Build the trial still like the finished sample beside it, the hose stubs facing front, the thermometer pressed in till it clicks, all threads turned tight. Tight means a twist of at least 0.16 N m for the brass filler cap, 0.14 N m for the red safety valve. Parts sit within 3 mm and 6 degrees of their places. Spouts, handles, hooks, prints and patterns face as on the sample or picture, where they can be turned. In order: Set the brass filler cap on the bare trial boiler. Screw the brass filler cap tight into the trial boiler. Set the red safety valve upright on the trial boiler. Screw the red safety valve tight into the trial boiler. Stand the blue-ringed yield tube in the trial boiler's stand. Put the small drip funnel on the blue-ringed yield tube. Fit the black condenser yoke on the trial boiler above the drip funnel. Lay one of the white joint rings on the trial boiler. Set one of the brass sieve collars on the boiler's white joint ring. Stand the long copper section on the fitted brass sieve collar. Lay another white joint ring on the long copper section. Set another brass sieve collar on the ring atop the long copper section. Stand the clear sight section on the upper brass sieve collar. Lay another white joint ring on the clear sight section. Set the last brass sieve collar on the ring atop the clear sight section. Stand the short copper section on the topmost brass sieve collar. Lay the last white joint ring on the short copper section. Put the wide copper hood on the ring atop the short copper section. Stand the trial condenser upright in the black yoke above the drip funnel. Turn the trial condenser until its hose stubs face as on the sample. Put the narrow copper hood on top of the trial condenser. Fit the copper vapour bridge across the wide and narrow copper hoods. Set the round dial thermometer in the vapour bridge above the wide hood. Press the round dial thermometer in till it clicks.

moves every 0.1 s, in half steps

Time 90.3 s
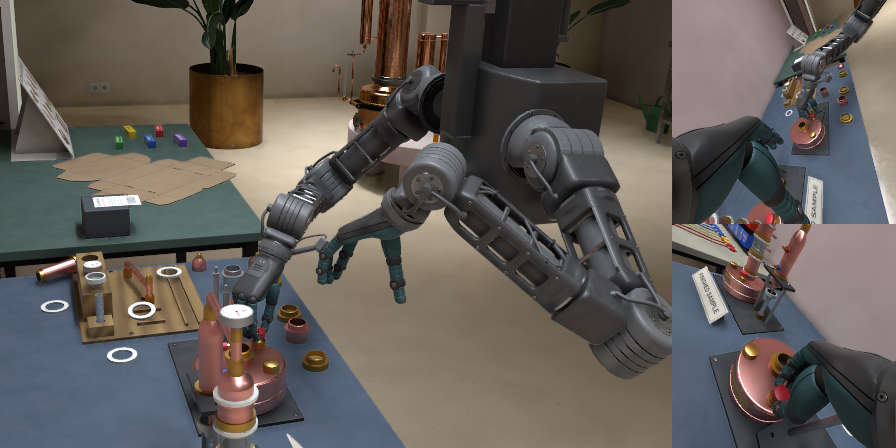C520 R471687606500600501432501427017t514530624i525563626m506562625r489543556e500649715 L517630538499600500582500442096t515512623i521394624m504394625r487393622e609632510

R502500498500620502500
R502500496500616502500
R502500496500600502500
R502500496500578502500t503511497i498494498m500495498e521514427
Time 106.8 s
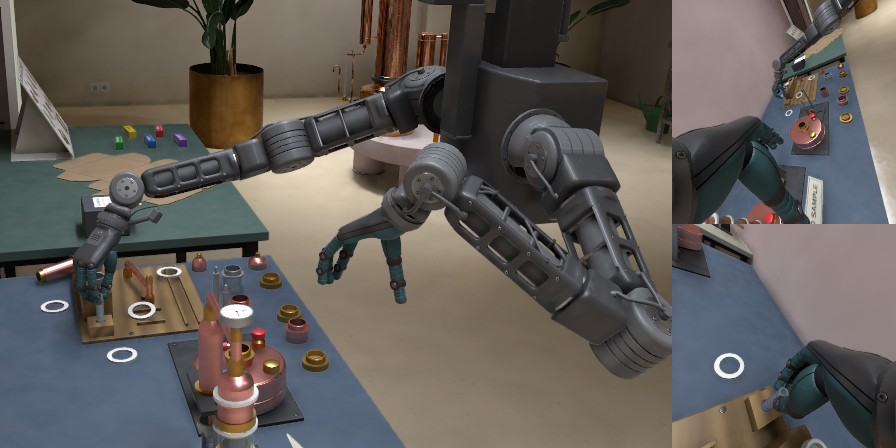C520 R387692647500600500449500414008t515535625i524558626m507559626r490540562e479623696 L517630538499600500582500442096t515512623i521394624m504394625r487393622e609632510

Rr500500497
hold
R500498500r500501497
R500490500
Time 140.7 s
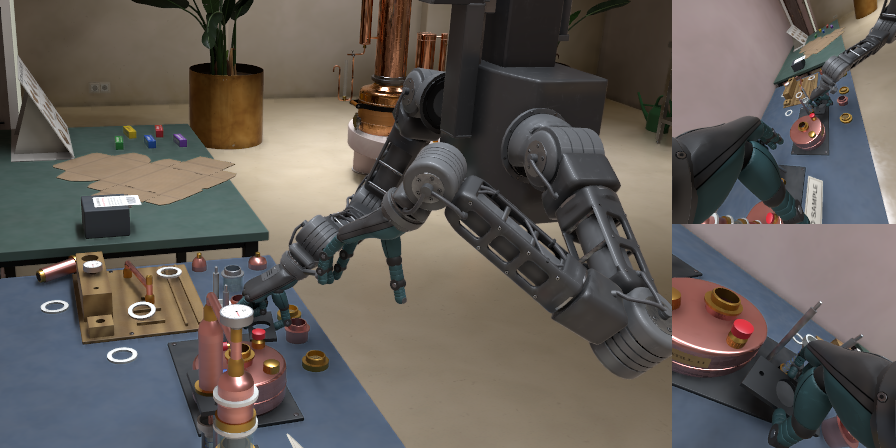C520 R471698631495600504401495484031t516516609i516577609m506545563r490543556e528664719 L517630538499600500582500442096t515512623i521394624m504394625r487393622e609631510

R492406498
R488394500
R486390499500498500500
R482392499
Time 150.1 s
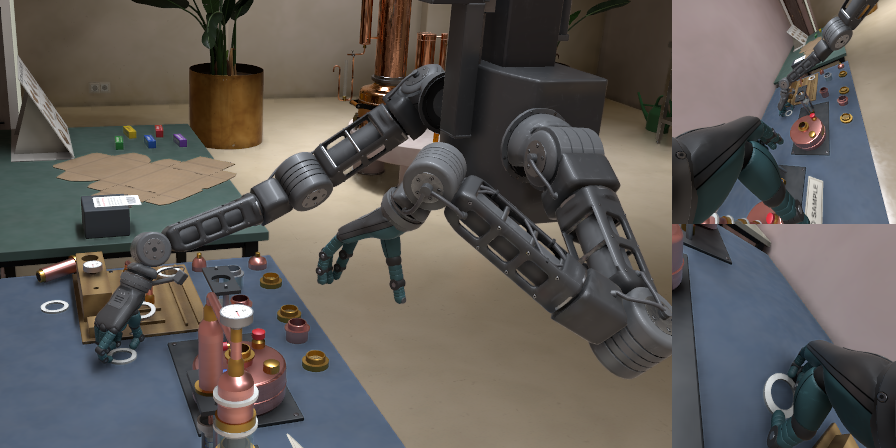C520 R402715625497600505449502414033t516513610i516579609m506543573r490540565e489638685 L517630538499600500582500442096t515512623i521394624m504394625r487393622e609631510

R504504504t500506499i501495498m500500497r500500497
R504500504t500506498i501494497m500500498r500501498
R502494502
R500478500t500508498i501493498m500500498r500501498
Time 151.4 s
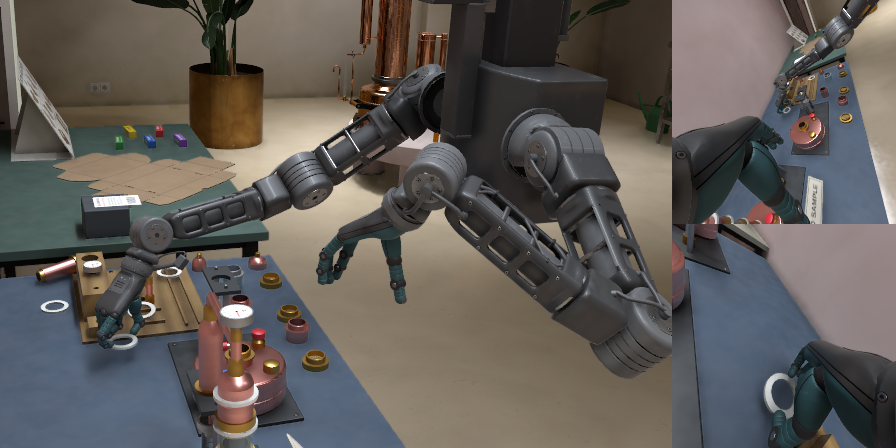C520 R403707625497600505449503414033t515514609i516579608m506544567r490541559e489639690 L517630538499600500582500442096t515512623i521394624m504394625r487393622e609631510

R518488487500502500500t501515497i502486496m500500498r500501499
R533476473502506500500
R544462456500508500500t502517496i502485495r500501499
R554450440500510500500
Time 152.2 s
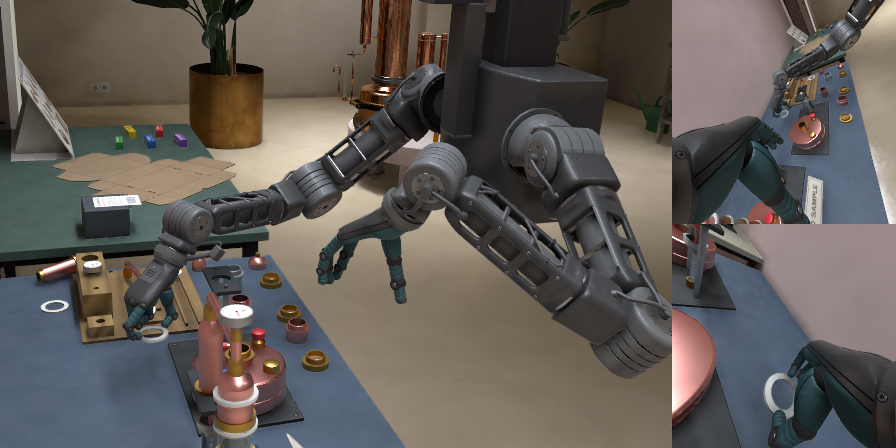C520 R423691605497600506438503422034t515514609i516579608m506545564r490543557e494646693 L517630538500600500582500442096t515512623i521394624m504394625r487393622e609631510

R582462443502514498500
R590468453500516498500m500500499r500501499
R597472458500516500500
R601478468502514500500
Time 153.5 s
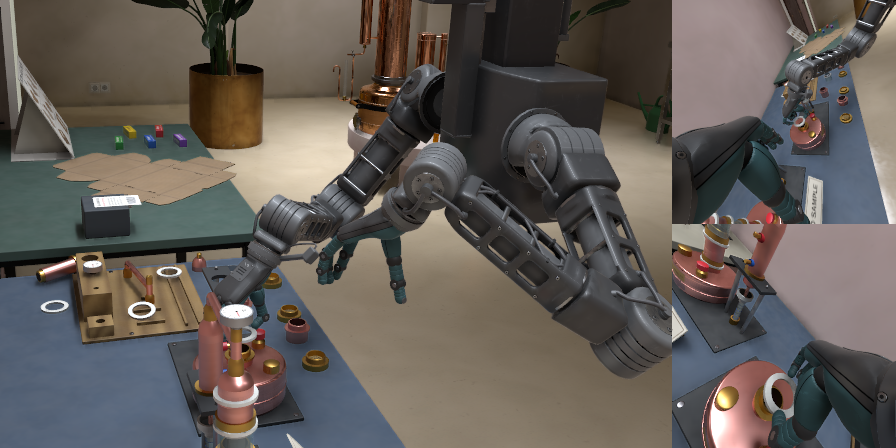C520 R464682591499600507423504436034t515514609i516579608m506545563r490544556e507656688 L517630538499600500582500442096t515512623i521394624m504394625r487393622e609631510

R500502500
R498512500
R498522500
R498530502
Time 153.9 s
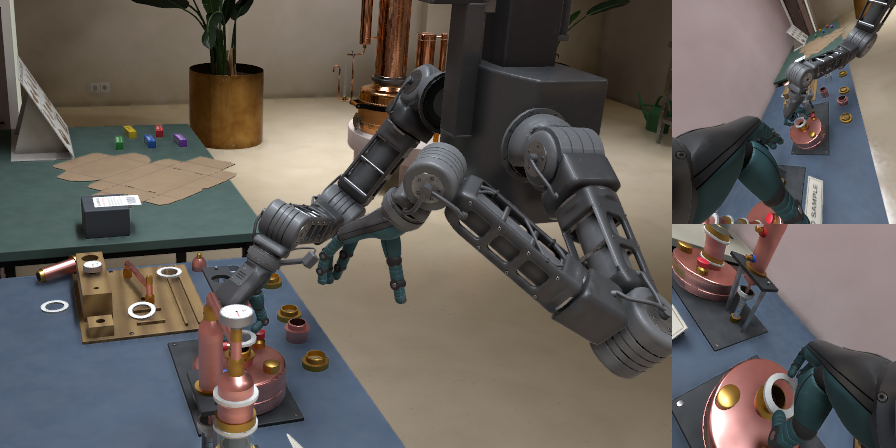C520 R464685591499600507423504436034t515514609i516579608m506545563r490544556e507657689 L517630538499600500582500442096t515512623i521394624m504394625r487393622e609631510

R500530502
R500526500
R500520500
R500518500
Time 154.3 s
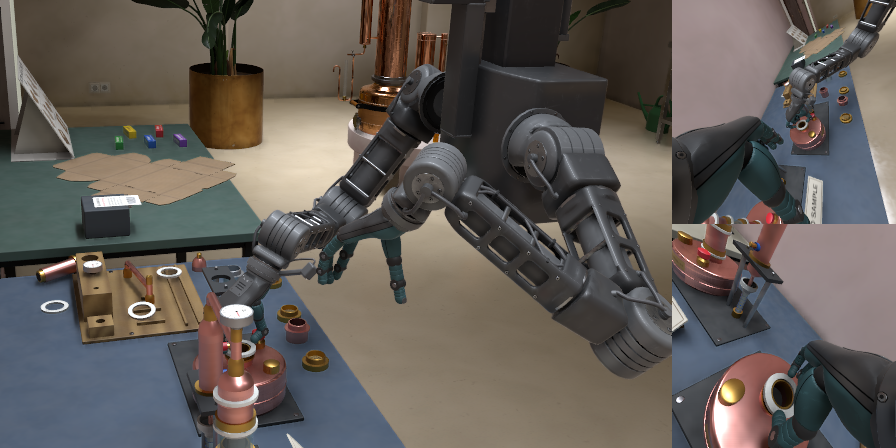C520 R464690591499600507423504436034t515514609i516579608m506545563r490544556e509658689 L517630538499600500582500442096t515512623i521394624m504394625r487393622e609631510

R500516500
R500512500
hold
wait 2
R502502500502500500500t501510498i501491498
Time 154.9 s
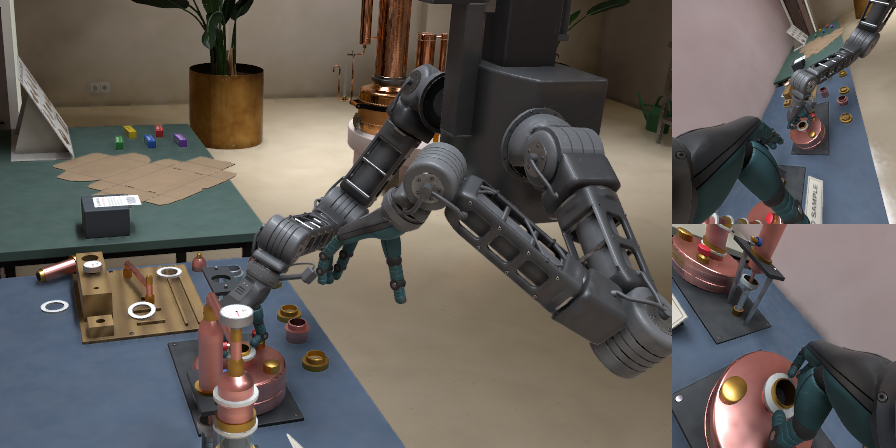C520 R464691591499600507423504436034t515514609i516579608m506545563r490544556e509658690 L517630538499600500582500442096t515512623i521394624m504394625r487393622e609631510

Rt500499500i500499500
Rt499499503i499502504
Rt499497507i499505507
Rt499496508i500505508
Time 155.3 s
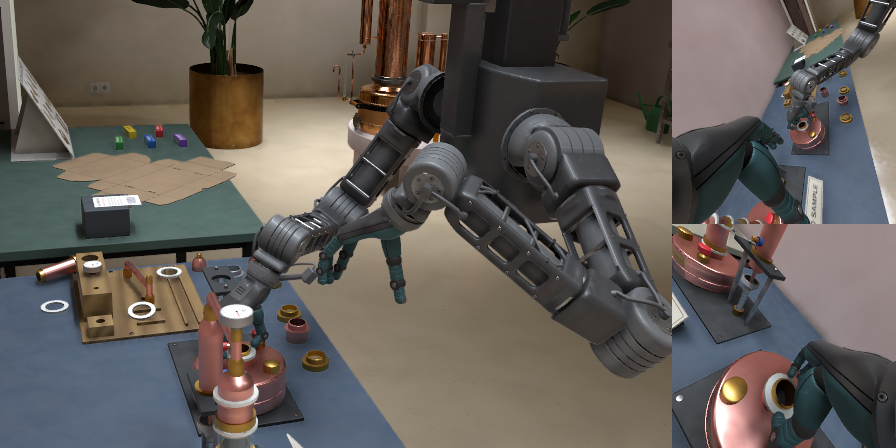C520 R464691591499600508423504436037t514512613i515582612m506545563r490544556e509658689 L517630538499600500582500442096t515512623i521394624m504394625r487393622e609631510

Rt500497506
Rt500499501i500502503m500499502r500499501
Rt501499499i500501502m500499505r500498505
R498494500t501499499m500498507r500499505
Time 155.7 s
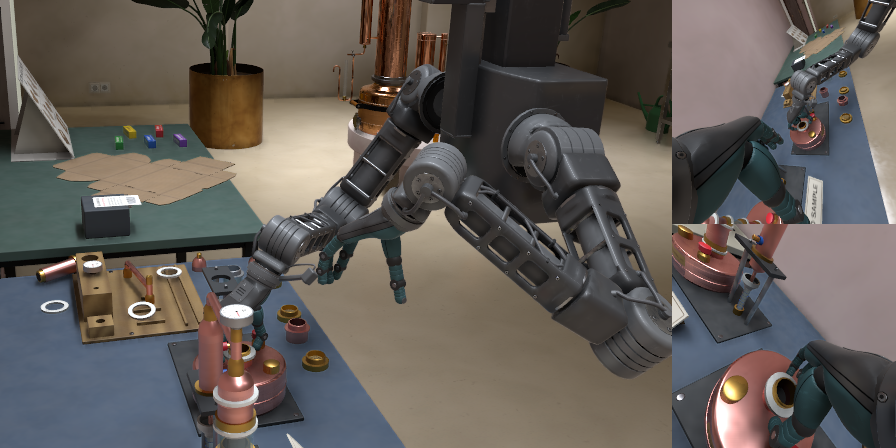C520 R464692592499600508423504436041t515509617i515586618m506544565r490542558e509658689 L517630538499600500582500442096t515512623i521394624m504394625r487393622e609631510

R498486500m500499507r500499505
R498472500m500500505r500499505e488492500
R500458500m500500503e484490499
R500454500m500500502r500499503
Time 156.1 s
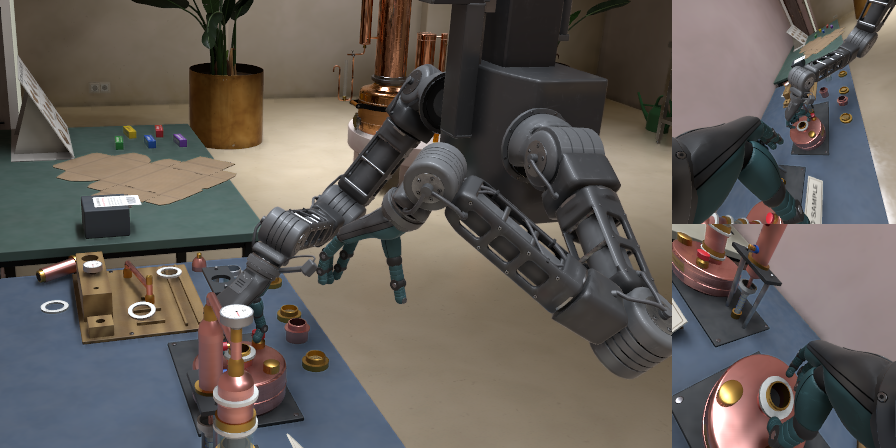C520 R464687592499600508423504436042t515508617i515585618m506543573r490541564e507657689 L517630538499600500582500442096t515512623i521394624m504394625r487393622e609631510

R500464500
R500478500
R500492500498500500500
hold
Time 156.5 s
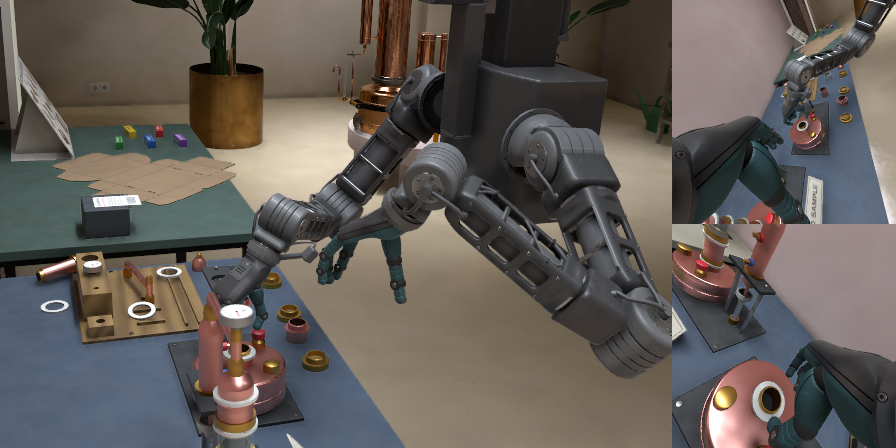C520 R464681591499600508423504436042t515508617i515585618m506543574r490540566e506656688 L517630538499600500582500442096t515512623i521394624m504394625r487393622e609632510

hold
hold
Rt500500501i500501501m500500501
Rt500495504i501506505m499501512
Rt502489506i504513507m498513534
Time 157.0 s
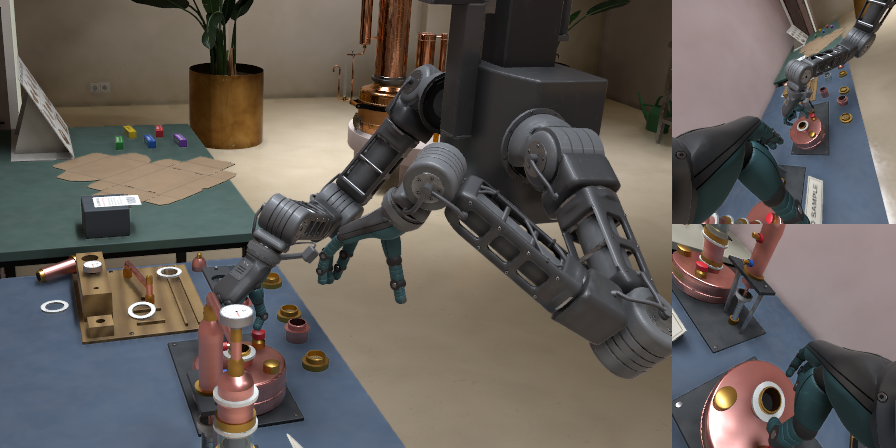C520 R464681592499600507423504436044t515507619i515588620m506543577r490540566e506656689 L517630538499600500582500442096t515512623i521394624m504394625r487393622e609632510

Rt501484505i505514505m499544547
Rt499487502i506510501m501558536
Rt501492500i505506499m502542515
Rt499496499i503504499m502524501
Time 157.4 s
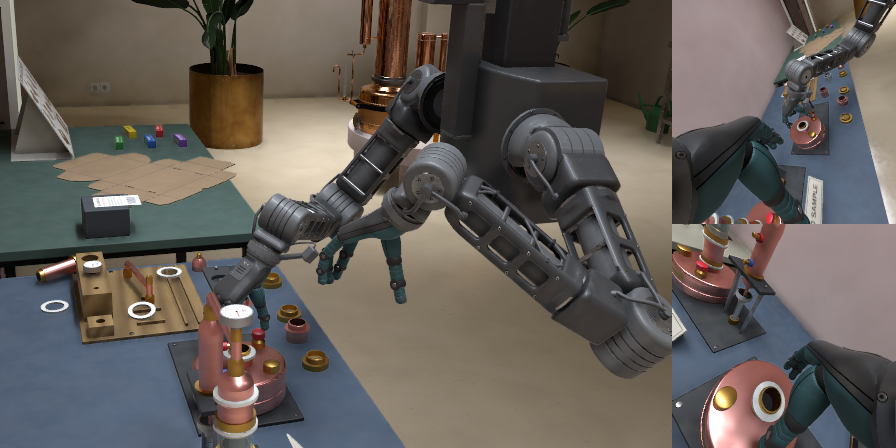C520 R464681592499600507423504436095t516490623i522603625m506597626r490540566e506656689 L517630538499600500582500442096t515512623i521394624m504394625r487393622e609632510

hold
hold
Rm500502500
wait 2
R510496506500496500500t500508502i500494501m500495500
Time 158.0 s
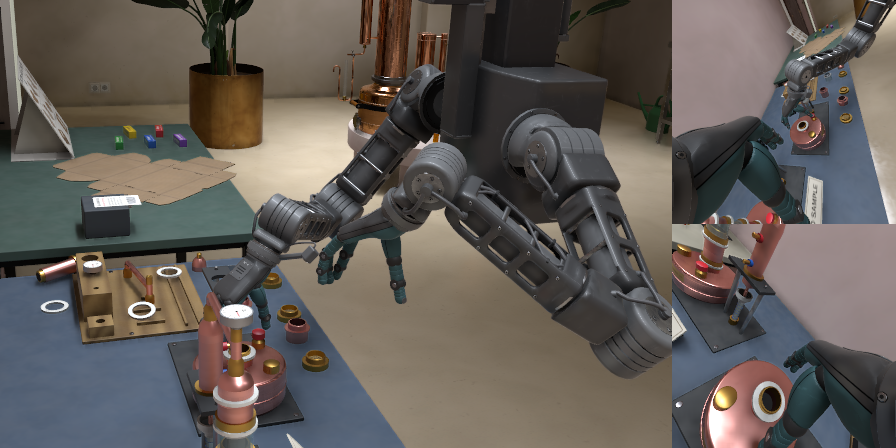C520 R464681592499600507423504436096t515488623i523606624m507606625r490540566e506656689 L517630538499600500582500442096t515512623i521394624m504394625r487393622e609632510

R523490515500490498500t500518502i500485501m500488500
R547484528500482498500i500485501m500488500
R569482540498476498500t500511500i500488500m500488500
R590490549498470498500i500495500m500495500
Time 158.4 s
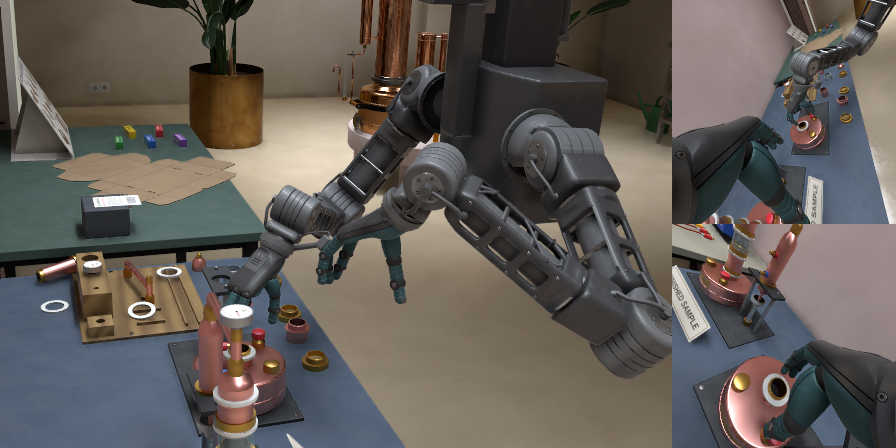C520 R473679596499600506431504428071t515506625i523589625m507593625r490540566e508658696 L517630538499600500582500442096t515512623i521394624m504394625r487393622e609632510

R594506557498466498500i500497500m500495500
R584528563496462498500t500503500m500499500
R571548569496460496500t500508500i500497500m500497500r500500499
R557564572498460496500t500499500i501500500r500500501e524480613
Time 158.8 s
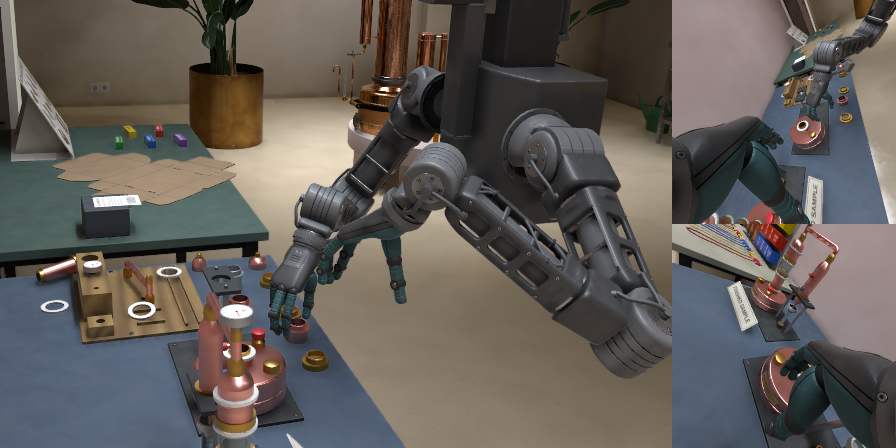C520 R490683609498600504452502412063t515510624i523586625m507589625r490540566e514659715 L517630538499600500582500442096t515512623i521394624m504394625r487393622e609632510

R545572572498462498500t500497500m500498500r500500501
R530576567496466498500i500501500
R524574557496470496500
R515558539498478498500
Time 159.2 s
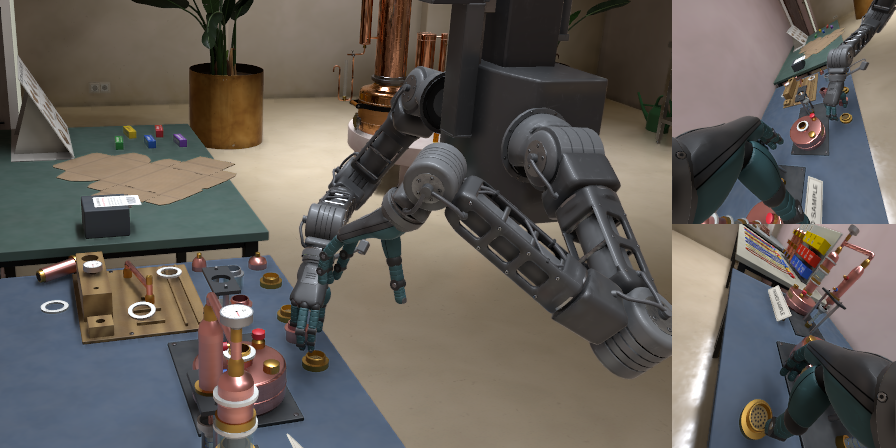C520 R497698622499600501475501403065t515507624i524586625m507587625r490540567e518653734 L517630538499600500582500442096t515512623i521394624m504394625r487393622e609631510

R509536524500486498500
R502516510
R500506502500498500500
hold
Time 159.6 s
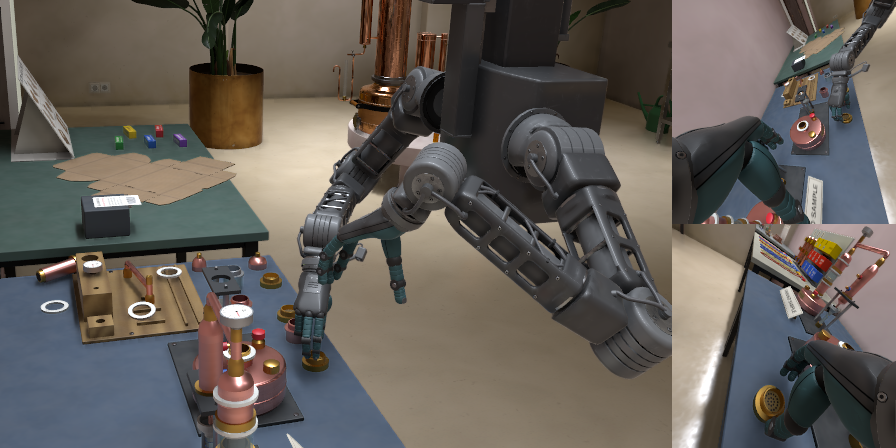C520 R499703626500600501482501402065t515507624i524586625m507587625r490540567e518651738 L517630538499600500582500442096t515512623i521394624m504394625r487393622e609631510

hold
R500508500
R500516500
R502530500
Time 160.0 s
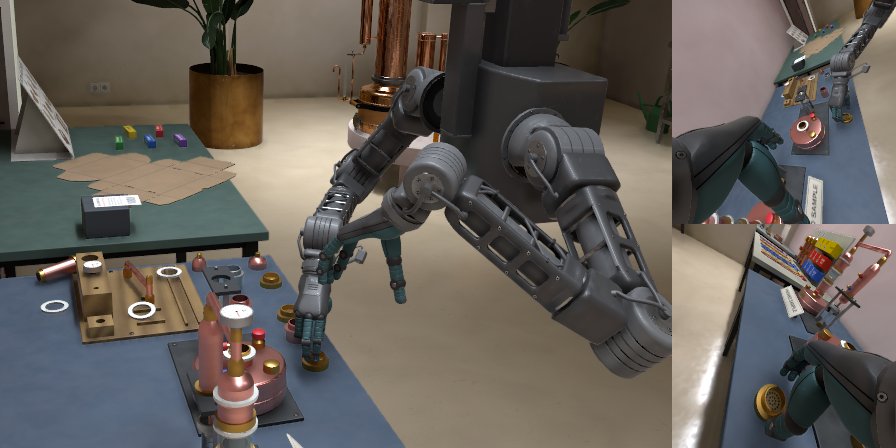C520 R499705626499600501482501402065t515507624i524586625m507587625r490540567e519651737 L517630538499600500582500442096t515512623i521394624m504394625r487393622e609631510

R500536500
R500534500t500505500i500498500m500497500r500500499
R500524500t500503500i500497500
R500514500t500507500i500497500m500497500
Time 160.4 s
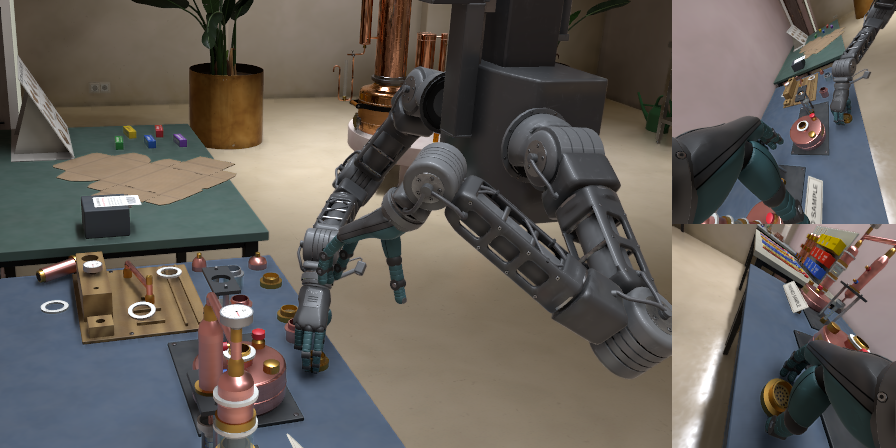C520 R499711625499600501482501402060t515510624i524585625m506585625r490540566e520652737 L517630538499600500582500442096t515512623i521394624m504394625r487393622e609631510

Rt499500500i501500500m500499500
R500500500t500499500i501500500
Rt500504500i500495500m500495500
Rt500504500
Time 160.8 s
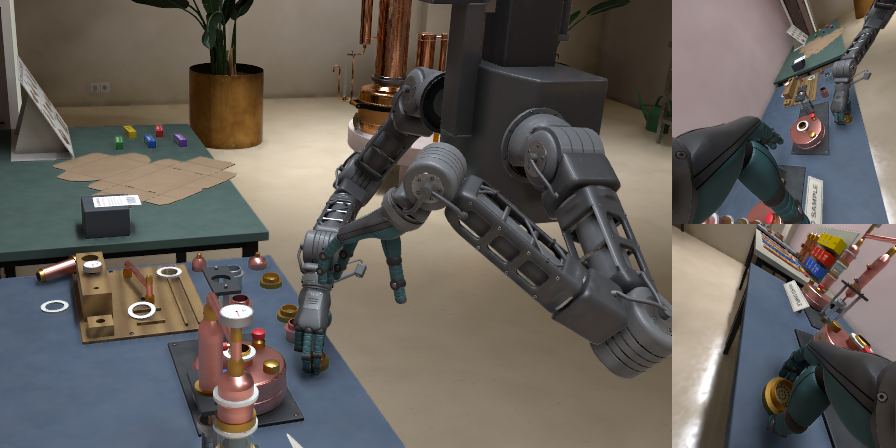C520 R499712626499600501482501402056t515512625i524583625m506583625r490540566e520652737 L517630538499600500582500442096t515512623i521394624m504394625r487393622e609631510

Rt500504500i499495500m500495500
Rt500499500i500495500m500495500
Ri500498500m499500500
Rt500507499i500498499m500498499
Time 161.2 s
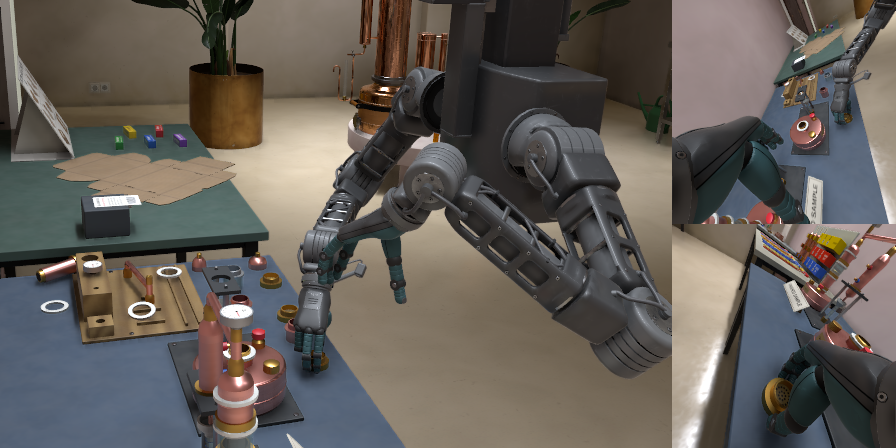C520 R499712626499600501482501402050t515513624i524578625m506578625r490540566e520652737 L517630538499600500582500442096t515512623i521394624m504394625r487393622e609631510

Rt501515498i499496499m500496498r500500497
Rt501519497i499493499m500492498
Rr500500497
Rt501517497i499491499m500490498r500500497
hold
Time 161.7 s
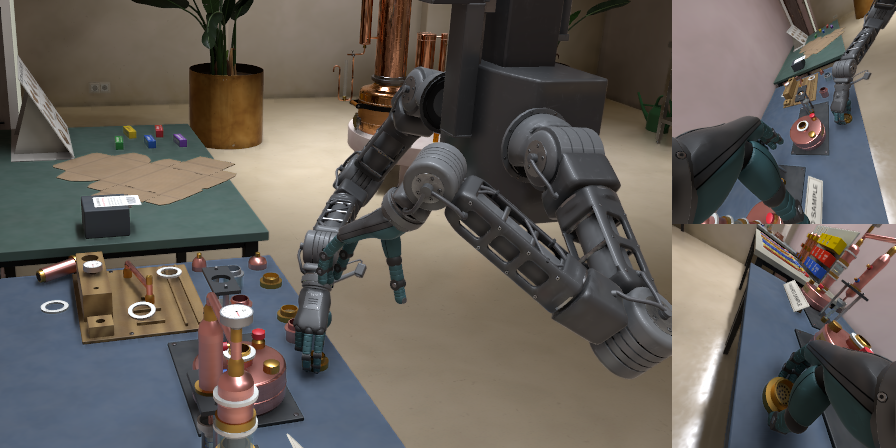C520 R499712626499600501482501402048t515516624i524578625m506578625r490540562e520652737 L517630538499600500582500442096t515512623i521394624m504394625r487393622e609631510

Rr500500497
R500498500
R500492500r500501497
R500484500
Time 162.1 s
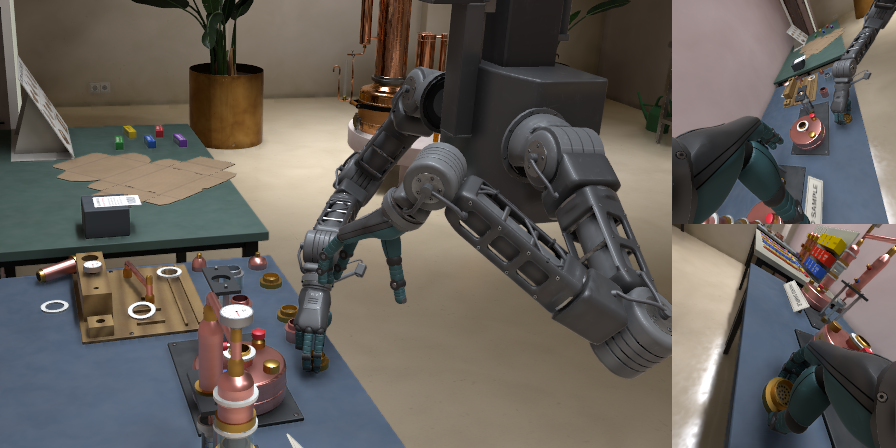C520 R499711626499600501482501402047t515516624i524577625m506578625r490541559e520652737 L517630538499600500582500442096t515512623i521394624m504394625r487393622e609631510

R498474500
R498468500r500501499
R500468500
R500476500
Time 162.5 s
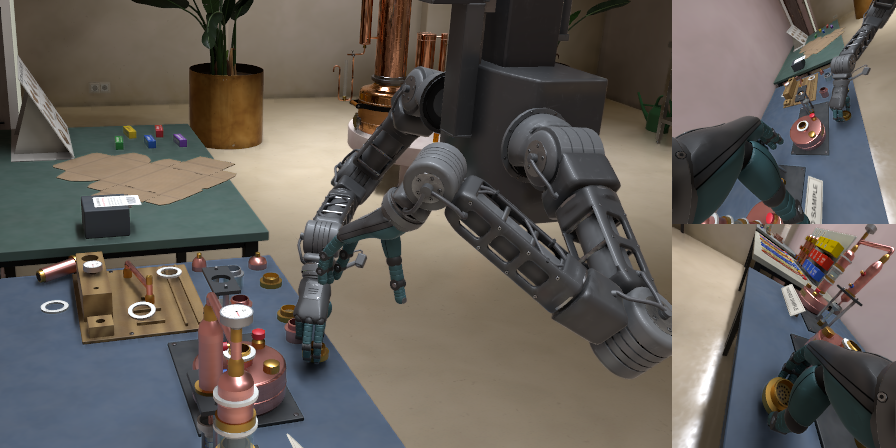C520 R499706626499600501482501402047t515516624i524577625m506578625r490542557e519651737 L517630538499600500582500442096t515512623i521394624m504394625r487393622e609631510

Rr500501499
hold
hold
R496490492
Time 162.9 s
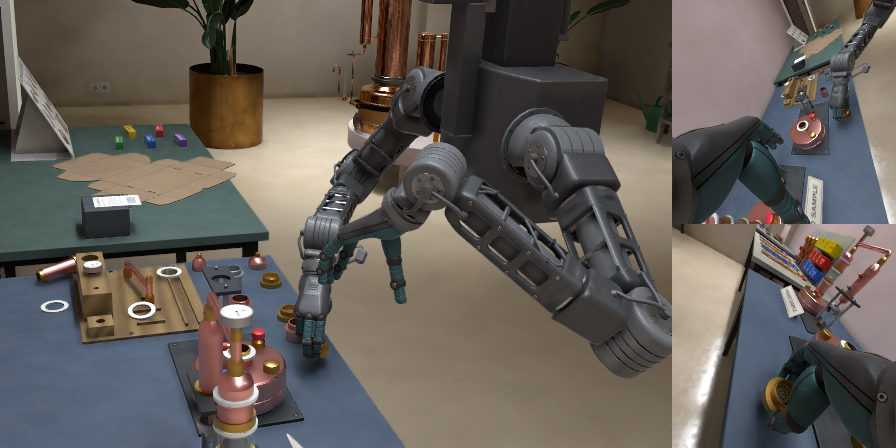C520 R499704626499600501482501402047t515516624i524577625m506578625r490543556e519651737 L517630538499600500582500442096t515512623i521394624m504394625r487393622e609631510

R487478484
R475458469
R468440457
R462424445
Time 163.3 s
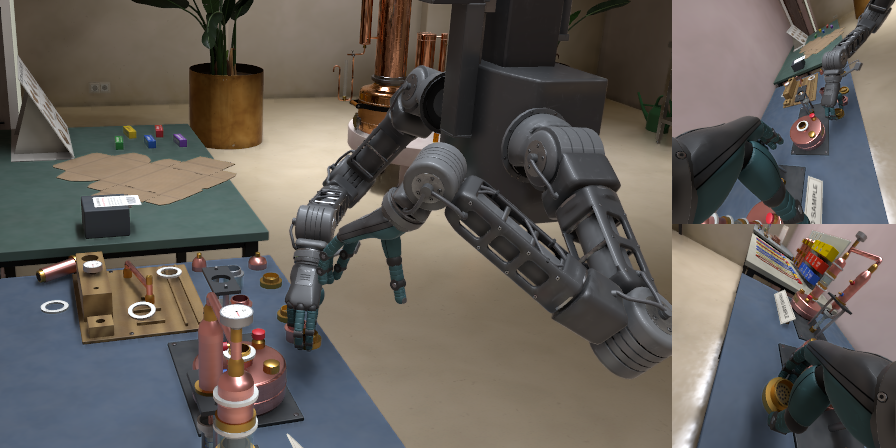C520 R494695619500600501482501402047t515516624i524577625m506578625r490543556e514652732 L517630538499600500582500442096t515512623i521394624m504394625r487393622e609631510

R458416441
R450418438
R444428434
R431446430
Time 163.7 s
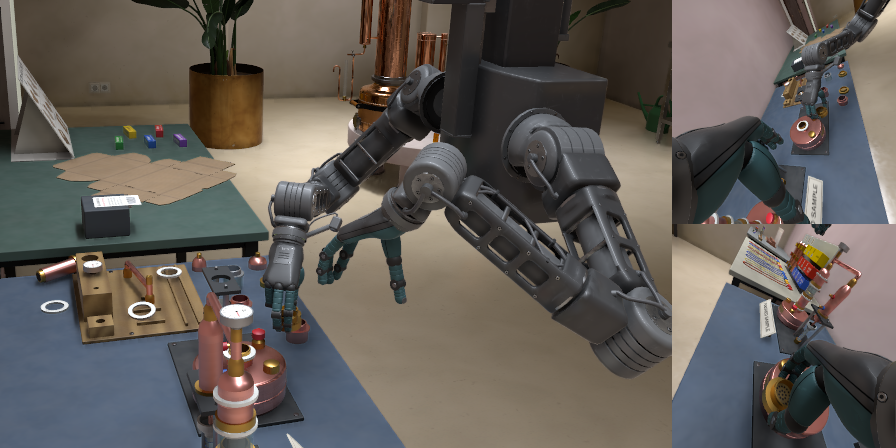C520 R483679606500600501481501402047t515516624i524577625m506578625r490543556e504651717 L517630538499600500582500442096t515512623i521394624m504394625r487393622e609631510

R421466431
R420488437
R426504445
R447510462498500500500
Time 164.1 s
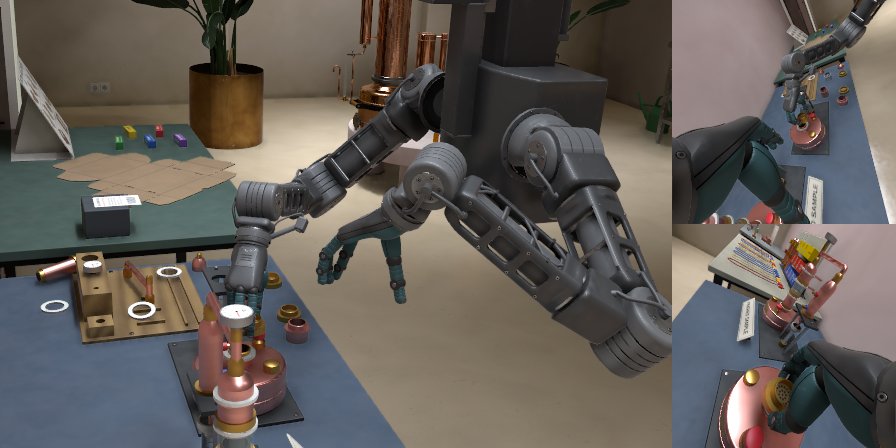C520 R467677593500600501481501402047t515516624i524577625m506578625r490543556e497648702 L517630538499600499582500442096t515512623i521394624m504394625r487393622e609631510

R467506475
R484504491
hold
hold
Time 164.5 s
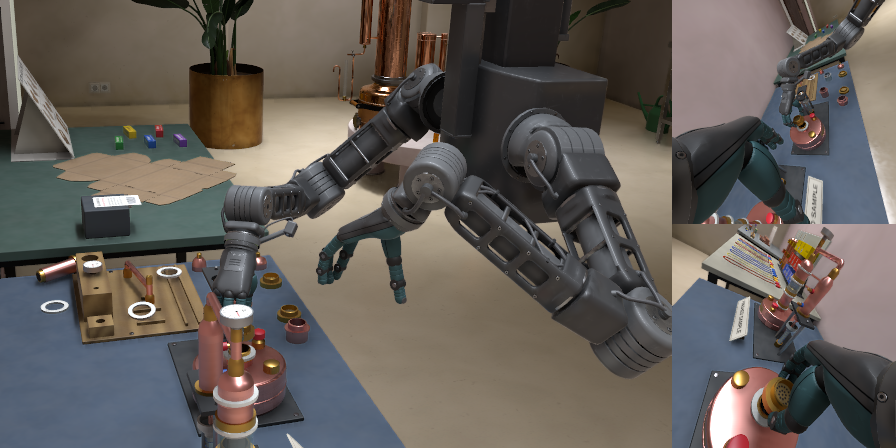C520 R464678591500600500482500402047t515516624i524577625m506578625r490543556e496647698 L517630538499600500582500442096t515512623i521394624m504394625r487393622e609631510

hold
R500508500
R500520500
R502528500
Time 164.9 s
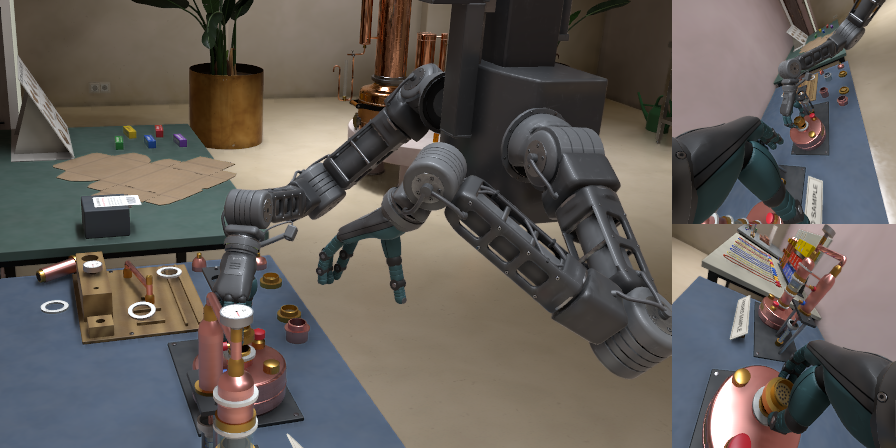C520 R464681591500600500481500402047t515516624i524577625m506578625r490543556e496648698 L517630538499600500582500442096t515512623i521394624m504394625r487393622e609631510

R502530500
R500524500
R498518500
R500514500
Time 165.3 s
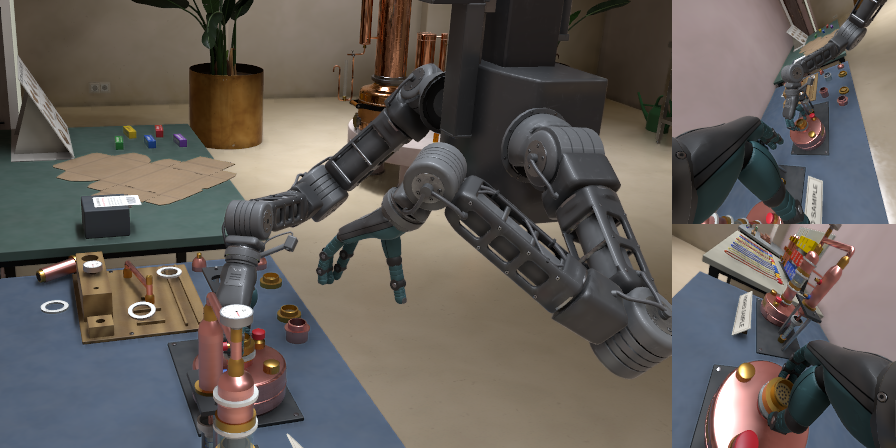C520 R464685591500600500482500402047t515516624i524577625m506578625r490543556e497649698 L517630538499600500582500442096t515512623i521394624m504394625r487393622e609631510

R500514500
hold
R500502500
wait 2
R500502500t500509499i500496499m500495499
Rt501500500i500499500m500499500
Rt500498500i500502500m500502500
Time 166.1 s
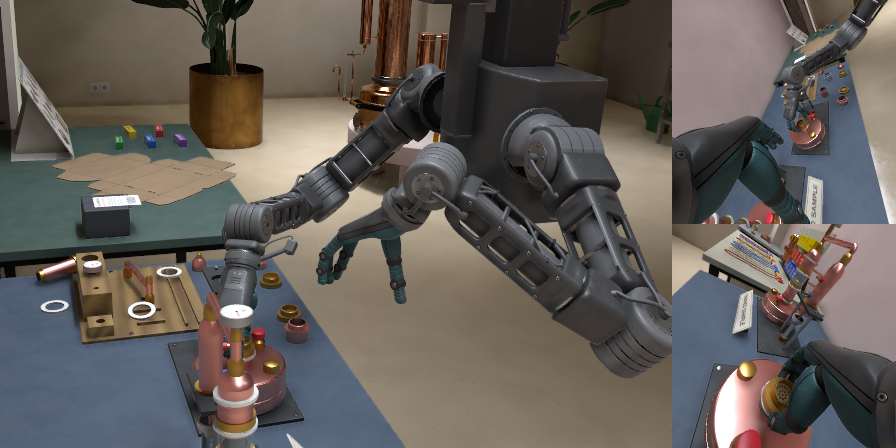C520 R464687591500600500482500402050t515514624i524578625m506578625r490543556e498649698 L517630538499600500582500442096t515512623i521394624m504394625r487393622e609631510

Rt500496500i500504500m500504500
Rt500494500i500507500m500507500r500499502
Rr500499505
Rt500497500r500499505
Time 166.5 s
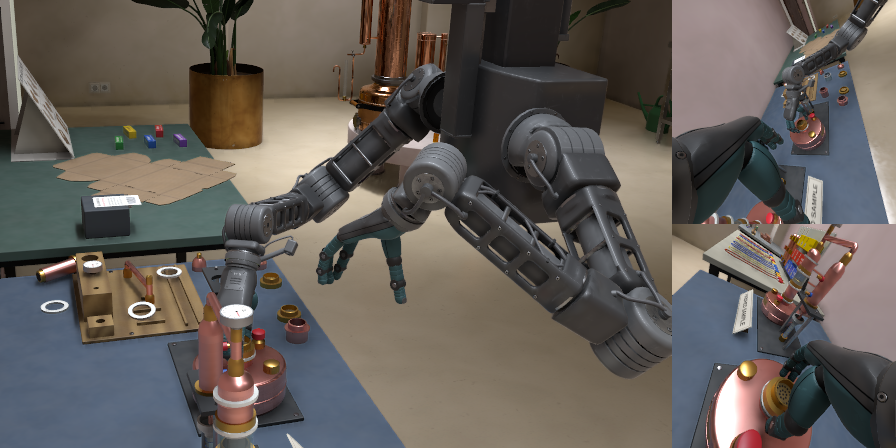C520 R465687591500600500482500402062t515508624i524585625m506585625r490542559e498650698 L517630538499600500582500442096t515512623i521394624m504394625r487393622e609631510

Rr500499506
R500494500r500499505
R500482500r500499504
R502466502i500501500m500501500
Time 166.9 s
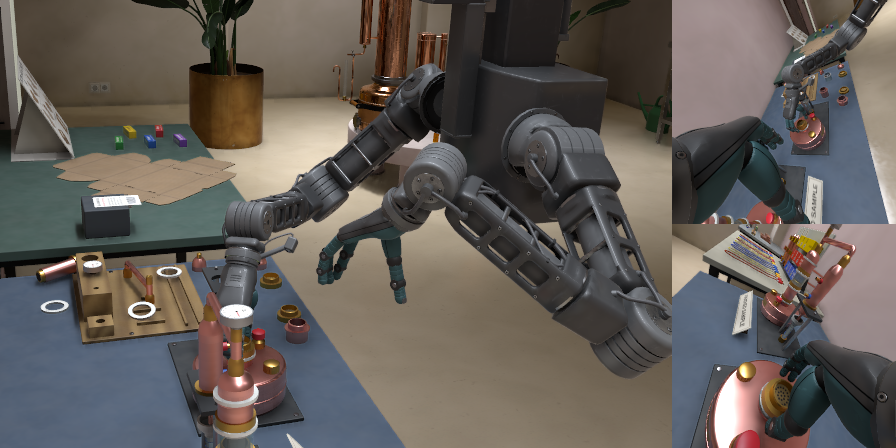C520 R465685591500600500482500402063t515508624i524585625m506585625r490541565e498649698 L517630538499600500582500442096t515512623i521394624m504394625r487393622e609631510

R502452506
R509450522
R520454545
R531464573
